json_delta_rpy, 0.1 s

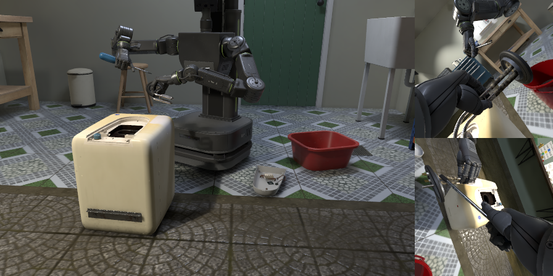R 489 -202 570, 8 -26 -96, 63 76 -16, 0, tips 53 82 66, 19 38 46, 5 26 54, -9 24 52, -24 36 63. L 466 -17 492, 23 -48 -85, -30 80 -53, 2, tips 13 -29 104, 17 -44 104, 3 -43 105, -10 -41 102, -23 -46 92. Base. Camera 1641 1016 779, -80 -51 -31, -54 84 0

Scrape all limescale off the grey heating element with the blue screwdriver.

{"left": {"position": {"x": -0.3, "y": -1.3, "z": -0.1}, "rotation": {"roll": 0.1, "pitch": -0.1, "yaw": -0.5}, "grip": 0.00}}
